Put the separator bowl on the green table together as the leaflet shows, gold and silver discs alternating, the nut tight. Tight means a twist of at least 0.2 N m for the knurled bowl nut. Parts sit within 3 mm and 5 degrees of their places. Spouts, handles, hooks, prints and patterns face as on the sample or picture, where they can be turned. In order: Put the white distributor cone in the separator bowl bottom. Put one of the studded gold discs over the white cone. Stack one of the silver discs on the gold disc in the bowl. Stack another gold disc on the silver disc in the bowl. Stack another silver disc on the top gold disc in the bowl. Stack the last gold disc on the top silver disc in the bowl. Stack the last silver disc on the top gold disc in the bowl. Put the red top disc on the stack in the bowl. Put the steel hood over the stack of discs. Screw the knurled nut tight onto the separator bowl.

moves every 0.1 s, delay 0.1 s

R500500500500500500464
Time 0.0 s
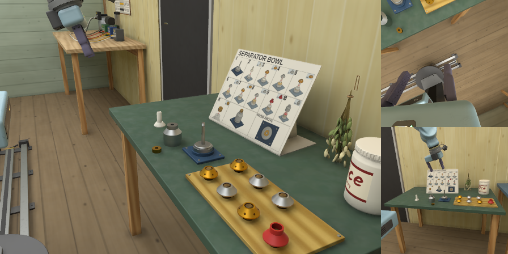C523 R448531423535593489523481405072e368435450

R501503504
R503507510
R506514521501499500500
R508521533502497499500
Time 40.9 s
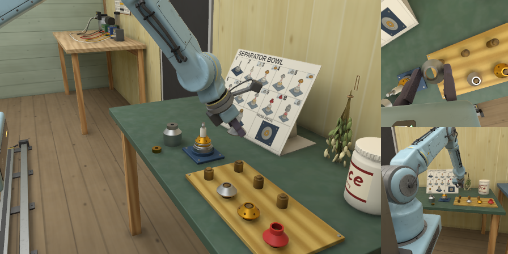C523 R531582443554582516529500404046e450479420

R471495546500495500500
R471502546500495500500
R474512542500495501500
R477518537500496500500e498508521
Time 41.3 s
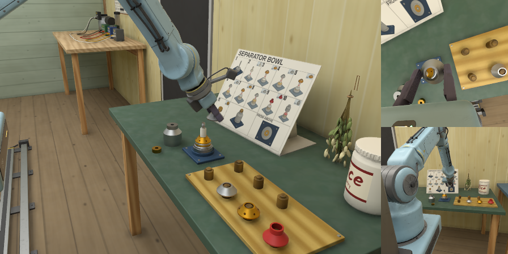C523 R519582462552583520536500407046e445476431

R484519525500498500500e501510515
R491516513e503510508
R498508504e503505502
Re501501500
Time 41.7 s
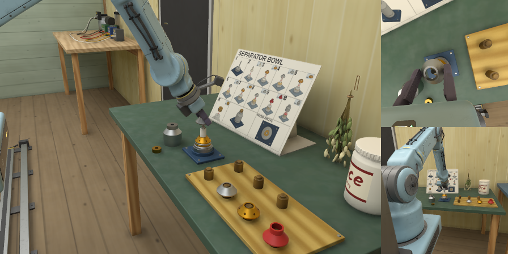C523 R514589469552583521537500407046e446480435

hold
hold
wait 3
R500505500
R499510500
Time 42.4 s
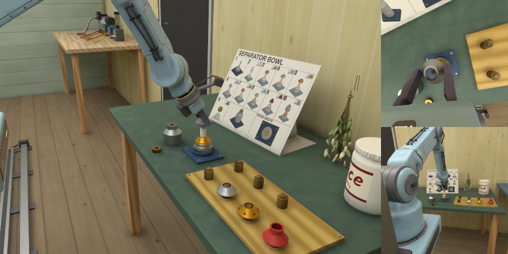C523 R514589469552583521537500407046e446480435

R500516500
R500520500
R500522500
R500519500
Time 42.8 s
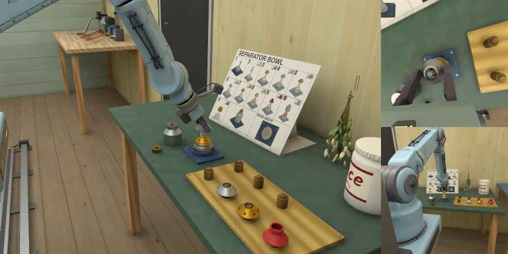C523 R514597469552583521537500407046e450486434

R500516500
R500512500500500500512e505509500
R500506500e502505501
Re500501500
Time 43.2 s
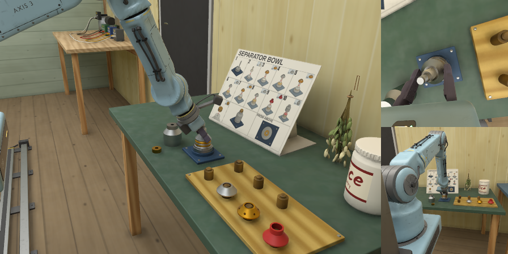C523 R514603469552583521537500407051e452490434

hold
hold
hold
R496498496
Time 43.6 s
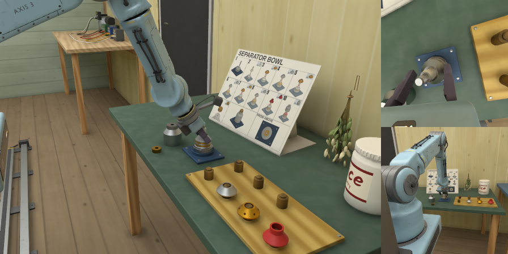C523 R514603469552583521537500407058e452490434

R491495489
R486492478
R484490468500500500505
R488491457500502500500
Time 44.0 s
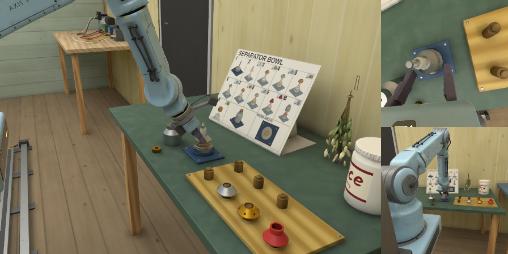C523 R508600460552583521537500407062e453485424

R494494451500503500500
R501497449500504500500
R505499449500504501500
R508500449500504501500
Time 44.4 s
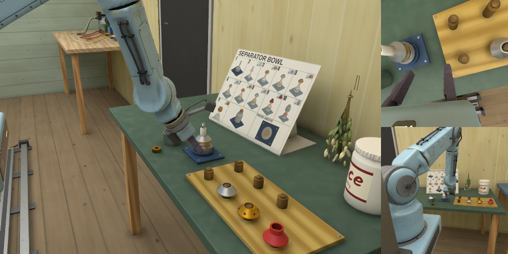C523 R508598439553583518532500405063e453482405

R510502449500504500500
R512503449500504500500
R515504450500504500500
R517504451500504500500
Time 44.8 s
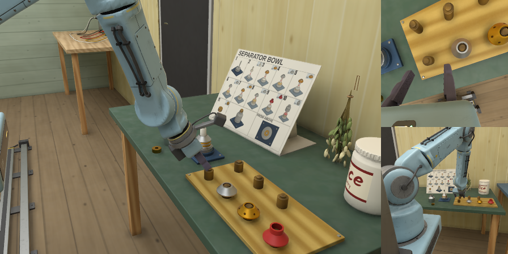C523 R513599417554583515527500404063e453484388

R518505451500504501500
R520506453500504501500
R522507455500504500500
R523509459500503500500
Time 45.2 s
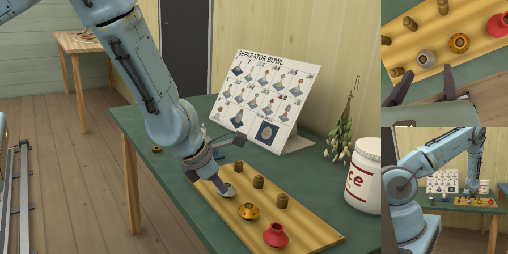C523 R522601397554583512521501402063e453489376

R524510466500502500500
R520509479
R514507490
R507504497
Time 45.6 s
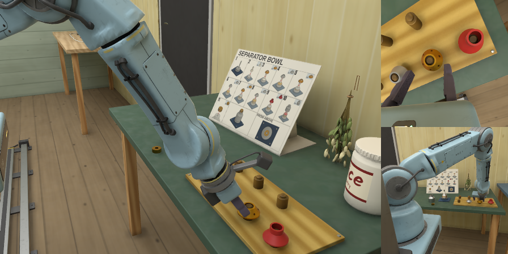C523 R531605386554583511519501402063e455497371

hold
hold
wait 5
R501504500
R502507501
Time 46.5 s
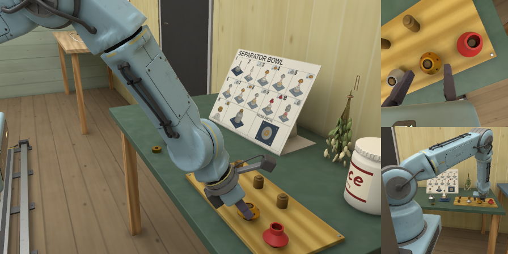C523 R531606386554583511519501402063e456498371

R505508503
R507507505
R507505506500501500500
R507502506
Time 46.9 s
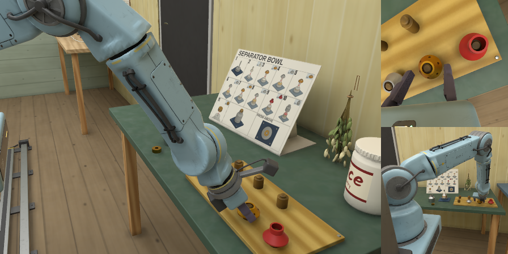C523 R534609388554583511519501402063e458501373

R504500505
hold
hold
R500499500500500500478
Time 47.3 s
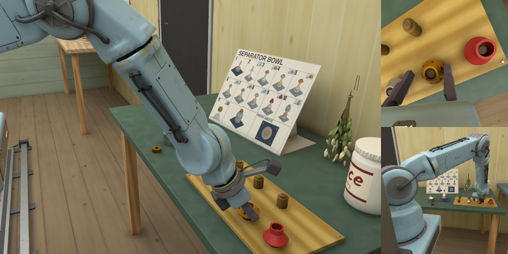C523 R535609389554583511518501402063e458501375

hold
R500500500
hold
hold
